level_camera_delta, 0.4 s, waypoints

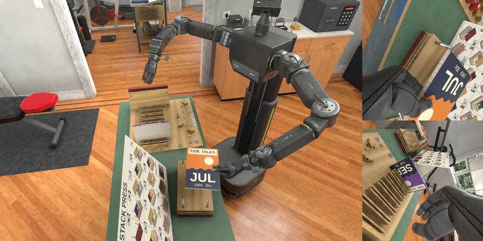R -195 684 1081, -39 92 -6, 6 -4 -100, 13, tips 13 27 104, 17 53 105, 3 53 105, -11 54 102, -23 56 92. L 125 760 533, -98 -13 16, 16 -97 19, 3, tips 14 -31 104, 15 -48 106, 4 -45 105, -10 -42 101, -23 -42 91. Base. Camera 922, -1 68 74, 100 2 0

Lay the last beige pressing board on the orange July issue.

R482547529503489514501t500499500i500500500m500500500r500500500l501500500 L502507492503497498497t498474487i502519491m500507496r500501500l500500500 B500500500
